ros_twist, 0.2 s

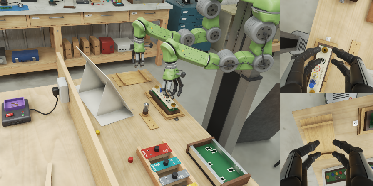R 480 -284 126, 0 0 -100, 14 99 0, 33, tips 18 -24 146, 18 24 147, -18 24 147, -18 -24 147. L 443 103 126, -8 28 -96, 96 26 0, 28, tips 18 22 146, 18 -22 147, -18 -22 147, -18 22 147. Base. Camera 1110 1011 837, -38 -75 -54, -91 41 8

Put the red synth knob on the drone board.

right_twist: {linear: {x: 0.000, y: -0.002, z: 0.000}, angular: {x: 0.00, y: 0.00, z: 0.00}}
right_gripper: {position: 0.033}
right_thumb: {thumb_x: 0.000, thumb_y: 0.000, thumb_z: 0.000}
right_index: {index_x: 0.000, index_y: 0.000, index_z: 0.000}
right_middle: {middle_x: 0.000, middle_y: 0.000, middle_z: 0.000}
right_ring: {ring_x: 0.000, ring_y: 0.000, ring_z: 0.000}
left_twist: {linear: {x: 0.040, y: 0.244, z: -0.002}, angular: {x: -0.39, y: -0.11, z: 0.00}}
left_gripper: {position: 0.028}
left_thumb: {thumb_x: 0.000, thumb_y: 0.000, thumb_z: 0.000}
left_index: {index_x: 0.000, index_y: 0.000, index_z: 0.000}
left_middle: {middle_x: 0.000, middle_y: 0.000, middle_z: 0.000}
left_ring: {ring_x: 0.000, ring_y: 0.000, ring_z: 0.000}
cmd_vel: {linear: {x: 0.000, y: 0.000}, angular: {z: 0.00}}
